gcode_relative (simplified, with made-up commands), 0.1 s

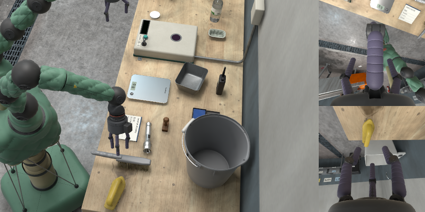R 270 -550 233, -24 -39 -89, 96 -20 -17, 58. L 568 -66 473, 0 0 -100, 0 -100 0, 102. Camera -116 -1249 1649, 38 45 -81, 80 -60 4

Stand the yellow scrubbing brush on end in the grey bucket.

T1 G91 G1 X-3.9 Y-4.0 Z-11.0 A-1.1 B-0.1 C-4.0 S57.7
